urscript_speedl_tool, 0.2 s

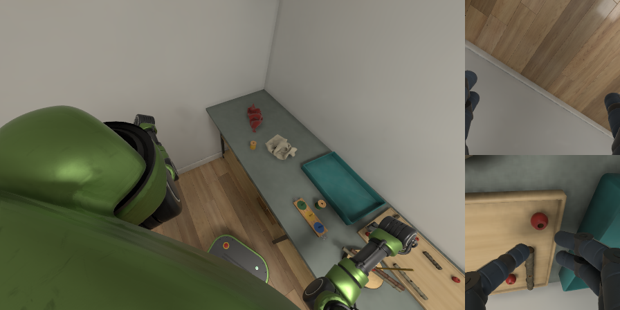R 664 795 105, 28 90 35, -57 -14 81, 26, tips 0 -22 145, 12 21 146, -12 21 146. L -485 783 526, 0 100 0, -53 0 -85, 126, tips 0 75 145, 12 -74 147, -12 -74 147. Base. Camera 856, 0 83 56, 100 0 0

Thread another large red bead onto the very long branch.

speedl(in_tool([0.004, -0.002, 0.007, 0.03, -0.01, 0.08]), a=5) # right
rq_move(203) # right
set_thumb([0.000, 0.000, 0.000]) # right
set_index([0.000, 0.000, 0.000]) # right
set_middle([0.000, 0.000, 0.000]) # right
speedl(in_tool([-0.002, 0.000, 0.001, 0.00, 0.00, 0.00]), a=5) # left
rq_move(0) # left
set_thumb([0.000, 0.000, 0.000]) # left
set_index([0.000, 0.000, 0.000]) # left
set_middle([0.000, 0.000, 0.000]) # left
set_base([0.000, 0.000, 0.00])
